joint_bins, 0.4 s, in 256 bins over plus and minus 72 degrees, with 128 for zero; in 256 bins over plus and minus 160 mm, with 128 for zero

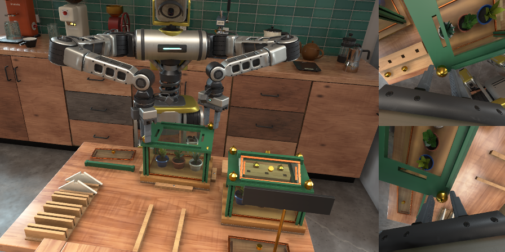R joints 98 35 -106 109 -87 77 -35, 406 -115 192, 0 1 -100, 95 31 0, 35. L joints 103 43 -111 130 -90 75 36, 321 137 193, 0 0 -100, -76 -65 0, 35. Torso joints 479. Base. Camera 1378 -117 735, -88 14 -46, 14 99 5

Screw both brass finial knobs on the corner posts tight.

128 128 128 128 127 129 45 81 128 128 128 128 128 128 212 82 128 128 128 128
